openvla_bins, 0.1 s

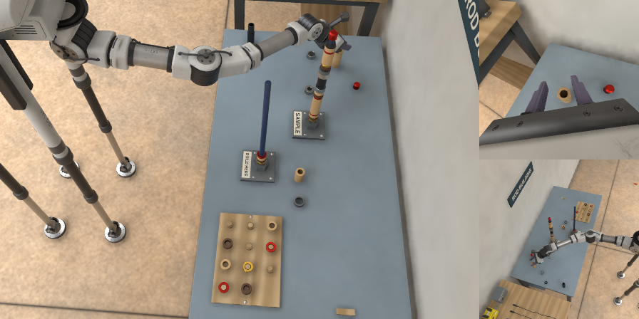R 356 -405 1560, 64 1 77, 51 75 -42, 45. Base. Camera 1267, 0 -49 -87

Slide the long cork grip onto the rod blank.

126 130 129 128 128 128 105 128 128 128
